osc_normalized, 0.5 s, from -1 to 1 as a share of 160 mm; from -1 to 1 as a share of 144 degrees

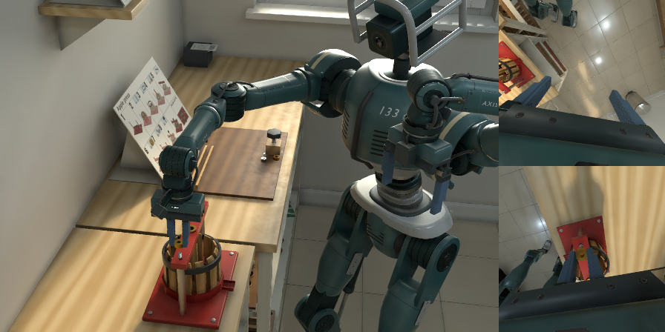R 611 -81 235, 2 -1 -100, 71 -71 2, 19. L 334 319 479, 0 0 -100, 0 100 0, 110. Base. Camera 1185 964 1158, -51 -69 -52, -81 59 1

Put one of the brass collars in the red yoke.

[0.001, 0.000, -0.077, 0.000, 0.000, 0.000, 1.00, 0.000, 0.000, 0.000, 0.000, 0.000, 0.000, -1.00, 0.000, 0.000, 0.000]
